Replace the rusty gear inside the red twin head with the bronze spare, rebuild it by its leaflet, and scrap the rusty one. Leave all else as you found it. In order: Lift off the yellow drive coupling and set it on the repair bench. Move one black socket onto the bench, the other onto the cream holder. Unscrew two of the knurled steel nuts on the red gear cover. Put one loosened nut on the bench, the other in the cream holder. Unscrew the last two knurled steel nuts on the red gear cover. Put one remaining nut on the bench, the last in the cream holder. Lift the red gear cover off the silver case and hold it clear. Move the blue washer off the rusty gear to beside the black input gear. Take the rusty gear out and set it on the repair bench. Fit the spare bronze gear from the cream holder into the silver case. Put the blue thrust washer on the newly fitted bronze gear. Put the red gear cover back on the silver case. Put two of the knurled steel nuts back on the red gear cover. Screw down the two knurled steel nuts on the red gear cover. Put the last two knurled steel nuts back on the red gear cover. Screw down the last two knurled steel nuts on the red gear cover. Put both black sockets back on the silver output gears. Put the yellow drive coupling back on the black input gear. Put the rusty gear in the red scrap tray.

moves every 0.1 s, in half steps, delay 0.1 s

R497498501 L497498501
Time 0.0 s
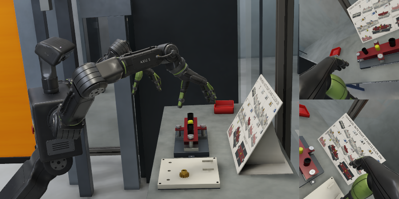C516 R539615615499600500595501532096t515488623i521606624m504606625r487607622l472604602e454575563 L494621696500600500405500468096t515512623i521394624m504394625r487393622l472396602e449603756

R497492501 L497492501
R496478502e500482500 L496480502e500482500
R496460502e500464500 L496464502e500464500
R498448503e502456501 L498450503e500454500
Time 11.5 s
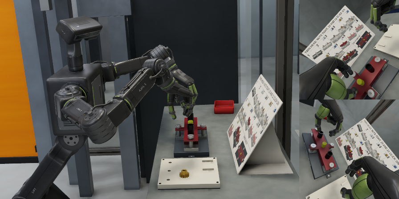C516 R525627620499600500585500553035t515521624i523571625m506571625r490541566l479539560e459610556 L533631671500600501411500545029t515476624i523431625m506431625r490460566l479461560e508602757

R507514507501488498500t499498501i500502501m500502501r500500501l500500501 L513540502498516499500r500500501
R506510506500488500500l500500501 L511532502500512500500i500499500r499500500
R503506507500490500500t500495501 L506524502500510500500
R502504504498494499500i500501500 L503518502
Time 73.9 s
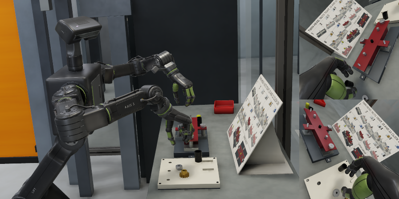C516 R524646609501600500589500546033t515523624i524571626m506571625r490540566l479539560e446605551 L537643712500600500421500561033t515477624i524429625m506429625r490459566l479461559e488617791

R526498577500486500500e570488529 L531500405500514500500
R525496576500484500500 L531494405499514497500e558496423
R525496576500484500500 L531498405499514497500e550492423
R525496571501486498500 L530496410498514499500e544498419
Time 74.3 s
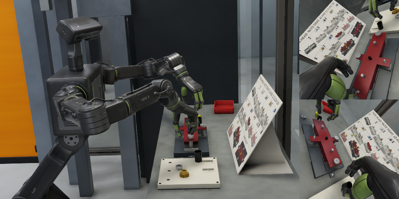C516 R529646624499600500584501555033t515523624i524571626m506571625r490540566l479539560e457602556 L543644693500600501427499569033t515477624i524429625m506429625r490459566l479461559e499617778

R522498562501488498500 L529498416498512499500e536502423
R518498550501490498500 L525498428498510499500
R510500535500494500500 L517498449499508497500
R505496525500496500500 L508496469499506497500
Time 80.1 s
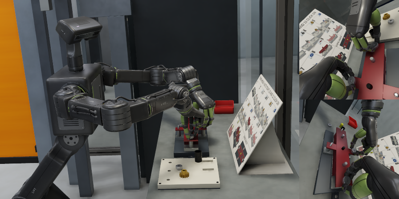C516 R535656640500600499550501587017t516530624i524562626m507561625r490542556l478542551e472607565 L551654670500600500435500576016t515469624i524437626m506438625r490457556l478458551e508622758

R502498501500400500500 L499498502500402500500
R501498503500410500500 L501496503501412498500
R501498503500432500500t499513496i499491497m499495498r500501500 L501496503501432498500t502487496i498508497m500504498
R499498502500462500500t500504499i500497499m500498499 L501496503500462500500t501496499i500502499m500501499
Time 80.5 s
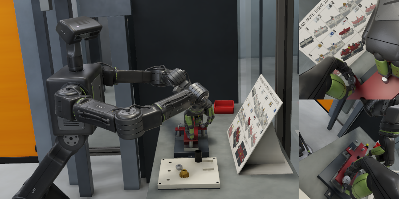C516 R535656640500600500484500599016t517531624i524563626m507562625r490542556l478542551e482616575 L551654670500600500402500518016t515469624i524437626m506438625r490457556l478458551e510621749

R499498502500492500500t500498500i500501500m500501500r500499500 L501496503500492500500t500501500i500498500m500498500
R499496502500526500500t500496500i499503500m501503500r500499500 L501496503500528500500t500502500i500496500m500496500
R499498502500556500500t500496500i499504500m500504500 L499498502500558500500t500502499i500496500m500495500
R497498501500580500500e458490451 L499500502499582502500i500497500
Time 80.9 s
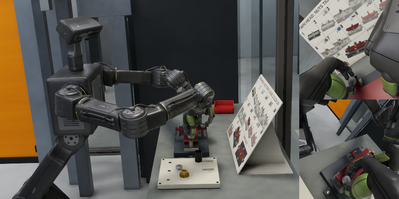C516 R536656640500600500477500597021t517528624i524565626m507563625r490541556l478542551e483616577 L552654670500600500401500510021t515472624i524436625m506436625r490457556l478458551e510621747

R497496501500594500500t500499500 L497500501499596502500
R496496502501592498500t499500500i500501500m500501500r500499502l501498504 L496496502499596502500i500498500r500501501l500501501e490494541
R496498502503586499500m500501500r500499506l500499503 L497498501499590502500t500500501i500499500r500501502
R496496502503584499500t499500500r500499505l501498506 L502496501497586501500t500501501m500500501r500502506l501502505
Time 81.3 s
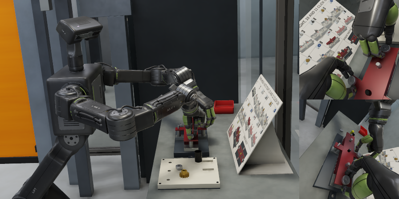C516 R536656640501600499540501592026t517526624i523568626m506567625r490541557l478541551e474613566 L551654670500600501427499568025t515473623i524432625m506433625r490457556l478459551e508621757

R496498502502582501500l500499503e493494496 L500498500497584501500r500501504l500500504e498508496
R496498502500582500500r500501504l500500503 L500496500497582501500l500501503
R497498501500590500500l500500502 L500496500500588500500r500502504l500500502
R499498502500598500500t499501500i500496499m500498500r500500504l501500503 L499498502500598500500t500498500i500503500m500503500r500501505l501501504
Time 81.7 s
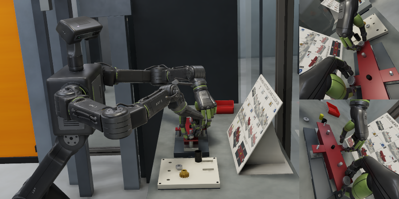C516 R535656640500600499586500551027t516526624i523568626m507567625r490540562l478540557e471611565 L552654670500600501482499598027t515474624i524432625m506433626r490459561l478460555e509621755

R499498502501590498500t499504500i500493499m500496500l501499502e548554551 L499498502497590501500t500496500i500505500m500506500
R499496502501576498500 L498496499497576501500t500496500i500505500
R497500501502550501500t500499500i500496500m500496500 L497496501500550500500t500496500i499500500m500500499
R499498502499522502500i500501500m500496500 L498498503t500496500
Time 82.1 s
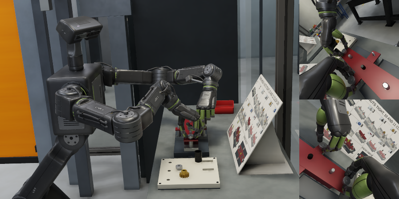C516 R535656640501600501599499487021t514528624i524563625m507564625r490540566l479539560e480618573 L552654669500600499546501589020t515471624i524435626m506437626r490460566l479461559e511619738

R498498503497488501500t502506499i500499500m500499500 L498498503501484498500t501495499i499504499m500504499
R498498503497454501500t502514497i499495498m500497498r500500497l500500498 L498498503501454498500t501489497i499509498m500509498r500500497l500499498
R497498501499428502500t501512498i499496499l501500497 L498498503501428498500t502485495i499510497m500510497l501500497
R499498502499408502500t500509498i499496499r500500497e456496457 L498500503501408498500t502486496i499508498r500500497l501500497e486514587
